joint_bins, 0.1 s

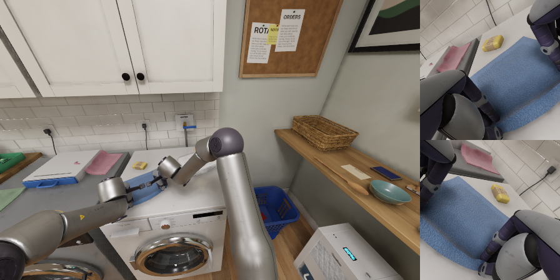R joints 5 31 117 -124 18 112, 593 -246 19, 3 0 -100, 100 -8 3, 2, tips 17 38 138, 23 57 138, 5 57 138, -12 53 134. L joints -32 54 94 -84 27 91, 615 -95 19, 2 -1 -100, -98 18 -3, 8, tips 17 -32 137, 23 -55 138, 5 -58 138, -12 -56 134. Camera 34 -63 619, 61 -61 -51, -70 -71 0

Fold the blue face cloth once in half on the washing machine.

127 127 128 133 128 124 0 129 129 128 128 128 128 128 130 128 128 128 128 127 128 126 133 129 123 0 128 128 128 128 128 128 128 130 128 128 128 128
